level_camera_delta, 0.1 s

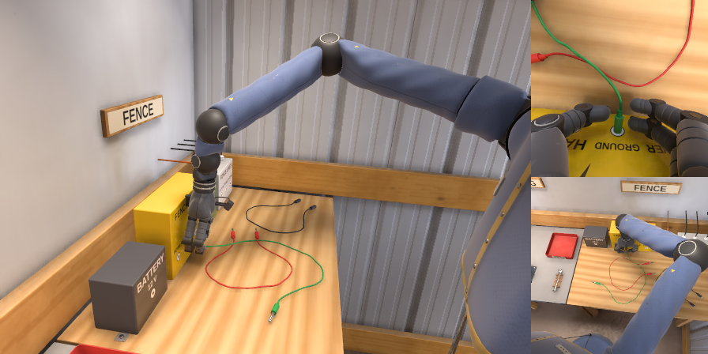R -163 548 887, -8 100 -1, -12 -2 -99, 26, tips 0 -25 159, 15 24 160, -15 24 160. Base. Camera 595, 2 34 94, 100 -5 0

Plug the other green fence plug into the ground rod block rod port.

R503492499500500500499t500499500i500500500m500500500
